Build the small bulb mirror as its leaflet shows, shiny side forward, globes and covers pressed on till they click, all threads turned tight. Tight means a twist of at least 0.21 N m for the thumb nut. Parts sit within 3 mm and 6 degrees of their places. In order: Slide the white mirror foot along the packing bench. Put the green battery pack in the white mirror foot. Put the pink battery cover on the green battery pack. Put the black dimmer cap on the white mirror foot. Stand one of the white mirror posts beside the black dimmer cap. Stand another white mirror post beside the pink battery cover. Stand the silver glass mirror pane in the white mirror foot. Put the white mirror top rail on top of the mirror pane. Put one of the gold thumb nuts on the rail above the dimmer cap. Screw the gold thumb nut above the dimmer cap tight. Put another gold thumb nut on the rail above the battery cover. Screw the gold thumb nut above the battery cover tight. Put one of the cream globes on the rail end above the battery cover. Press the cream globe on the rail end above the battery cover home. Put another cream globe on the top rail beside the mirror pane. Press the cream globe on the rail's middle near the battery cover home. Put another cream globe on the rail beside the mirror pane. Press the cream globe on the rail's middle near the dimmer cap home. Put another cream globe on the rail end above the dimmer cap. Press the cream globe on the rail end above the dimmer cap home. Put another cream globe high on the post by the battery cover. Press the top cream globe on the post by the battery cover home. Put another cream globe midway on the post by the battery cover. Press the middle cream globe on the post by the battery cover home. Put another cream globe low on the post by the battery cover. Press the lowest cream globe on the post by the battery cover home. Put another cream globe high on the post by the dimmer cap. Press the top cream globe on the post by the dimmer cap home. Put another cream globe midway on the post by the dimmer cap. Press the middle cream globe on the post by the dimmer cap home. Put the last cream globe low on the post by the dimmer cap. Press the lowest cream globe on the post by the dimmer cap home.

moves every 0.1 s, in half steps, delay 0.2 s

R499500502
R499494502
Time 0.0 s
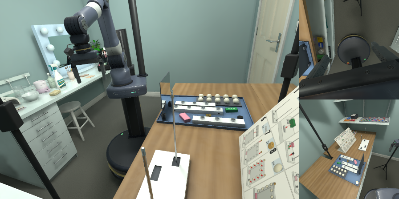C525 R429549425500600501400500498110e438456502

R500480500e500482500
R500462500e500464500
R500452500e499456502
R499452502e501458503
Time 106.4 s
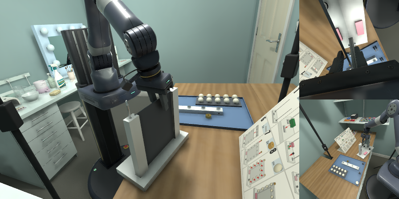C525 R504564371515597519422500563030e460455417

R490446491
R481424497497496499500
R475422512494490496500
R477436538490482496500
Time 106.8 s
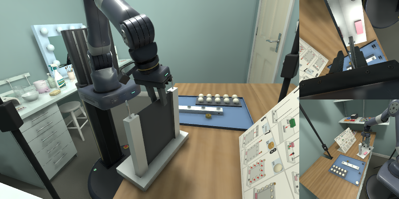C525 R503557370516597519422500563030e458454419

R485456563488474498500
R497478577489468500517
R508498577492466501500
R517510569494464502500
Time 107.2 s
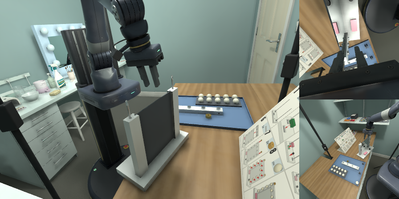C525 R499544379515598514413507549030e451446432

R521518563496464502500
R524526557498464501500
R525528555499464503500
R528530551499466503500
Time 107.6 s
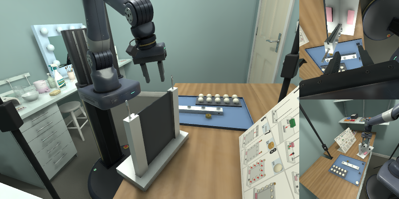C525 R503547394511599513403507524047e451443440

R527532550499464503500
R528532547499464503500
R532534545499466503500
R533538543499466503500
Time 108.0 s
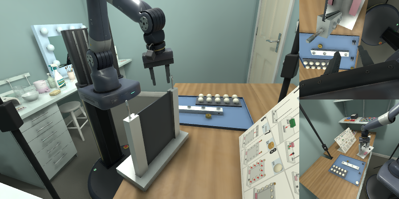C525 R509554405504599514400505496047e456443442

R532538541498464501500
R532538541498464501500
R534538540498464501500
R537538537498464501500
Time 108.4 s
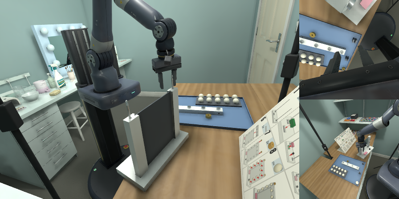C525 R516563415499599513405503470047e464446442

R537540537498464501500
R539542536497466499500
R538544534497466499500
R542546533497464499500
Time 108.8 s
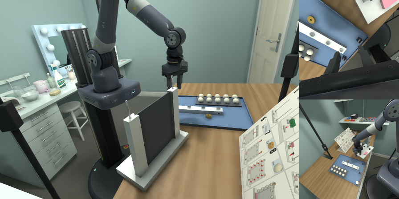C525 R524572423495599510417501445047e474451442

R543546532497464497500
R545548531497466497500
R548550528497466497500
R553550524497466493500
